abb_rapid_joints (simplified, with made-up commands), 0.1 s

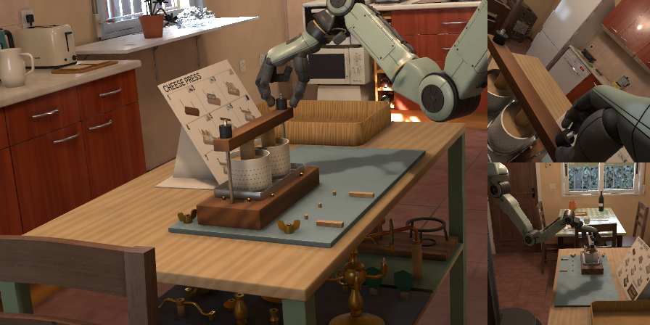R joints 34 32 96 30 -90 -42, 681 -260 226, 18 -6 -98, 95 28 16, 32, tips 19 30 148, 30 81 150, 8 82 150, -13 48 79. Torso joints 666. Base. Camera 87 1520 574, 36 -90 -25, -93 -35 -8
MoveAbsJ [33.7,31.6,96.2,29.7,-90.3,-41.7], v10, fine, tool0;
g_MoveTo 32.1;
Set_thumb [19.4,30.2,148.5];
Set_index [30.3,81.2,149.6];
Set_middle [7.8,81.7,150.1];
Set_ring [-13.4,48.4,78.5];
Set_torso [666.0];
Set_base [0.0,0.0,0.0];

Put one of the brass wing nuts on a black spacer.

MoveAbsJ [33.4,32.9,98.0,29.3,-92.3,-39.8], v150, fine, tool0;
g_MoveTo 32.6;
Set_thumb [19.6,29.9,148.5];
Set_index [30.4,81.3,149.5];
Set_middle [7.8,81.6,150.1];
Set_ring [-13.4,48.4,78.7];
